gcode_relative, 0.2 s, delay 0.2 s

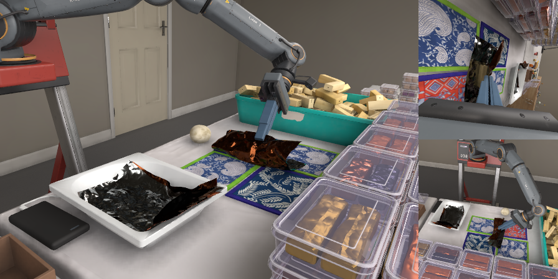R 699 281 70, 8 -73 -68, -5 -68 73, 2. Camera 1018 -476 352, -50 79 -34, 84 55 4

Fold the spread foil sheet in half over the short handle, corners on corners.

G91 G1 X0.9 Y5.1 Z-5.1 A-0.5 B2.2 C0.8 S4.3
